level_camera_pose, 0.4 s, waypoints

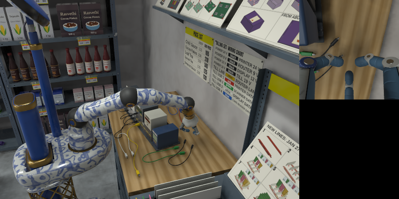R 241 832 1178, 20 92 32, 98 -19 -8, 27, tips 0 -21 133, 19 11 133, -18 11 133. Base. Camera 1790, -1 46 89, 100 2 0
R560708544520592532598481492027t500500500i500500500m500500500 B500500500

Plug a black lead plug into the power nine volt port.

R567722527515594530599483504027
